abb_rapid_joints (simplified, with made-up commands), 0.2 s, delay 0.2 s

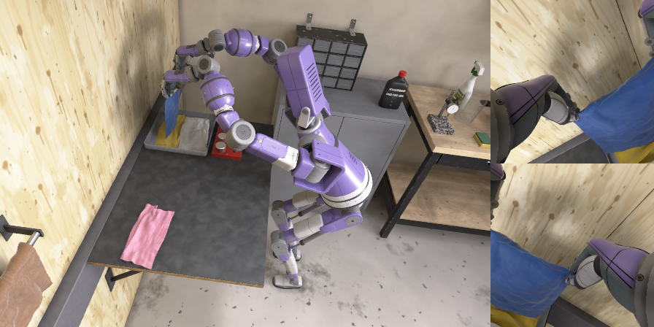R joints -9 144 59 73 93 -53 38, 694 -223 1197, 34 -1 -94, 94 0 34, 0, tips 15 38 125, 23 49 125, 4 48 126, -12 47 122. L joints 140 3 -61 58 43 -86 46, 695 -25 1197, 34 -1 -94, -94 1 -34, 0, tips 14 -38 125, 22 -50 125, 4 -51 126, -12 -47 122. Torso joints 319. Base. Camera 358 1168 1980, -1 -73 -69, -99 -8 9
T_ROB_R: MoveAbsJ [-8.7,144.0,58.6,72.9,93.3,-52.8,37.9], v10, fine, tool0;
T_ROB_R: g_MoveTo 0.0;
T_ROB_R: Set_thumb [15.3,38.4,124.8];
T_ROB_R: Set_index [22.9,49.2,125.4];
T_ROB_R: Set_middle [4.4,47.7,125.9];
T_ROB_R: Set_ring [-12.3,46.7,122.0];
T_ROB_L: MoveAbsJ [139.9,2.9,-61.2,58.0,43.2,-86.1,45.7], v10, fine, tool0;
T_ROB_L: g_MoveTo 0.0;
T_ROB_L: Set_thumb [14.3,-38.1,125.4];
T_ROB_L: Set_index [22.4,-49.5,125.4];
T_ROB_L: Set_middle [4.4,-50.5,126.2];
T_ROB_L: Set_ring [-12.2,-47.1,121.9];
Set_torso [318.8];
Set_base [0.0,0.0,0.0];

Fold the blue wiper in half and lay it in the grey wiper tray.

T_ROB_R: MoveAbsJ [-5.4,141.0,57.9,78.2,93.7,-55.9,39.5], v150, fine, tool0;
T_ROB_R: g_MoveTo 0.5;
T_ROB_R: Set_thumb [16.1,54.6,119.2];
T_ROB_R: Set_index [20.3,38.9,121.5];
T_ROB_R: Set_middle [4.1,42.4,123.6];
T_ROB_L: MoveAbsJ [139.4,3.7,-60.3,63.6,44.5,-91.1,47.9], v150, fine, tool0;
T_ROB_L: Set_thumb [17.0,-58.0,118.1];
T_ROB_L: Set_index [20.4,-40.1,121.2];
T_ROB_L: Set_middle [4.9,-44.3,122.7];
Set_base [-0.1,0.1,0.0];
